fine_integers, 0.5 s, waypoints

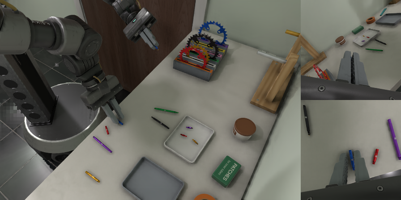R 439 -504 25, 35 -36 -86, -72 -70 0, 13. L 571 -300 138, 42 -89 -17, -74 -22 -64, 3. Camera 527 -906 594, 3 63 -78, 100 -8 -3
43915,-50355,2550,26264,-11058,7119,1335,57117,-30045,13836,13451,-17626,18168,308

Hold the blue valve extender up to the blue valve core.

44158,-50516,1561,26285,-11037,7105,1260,57121,-30048,13844,13456,-17642,18151,7
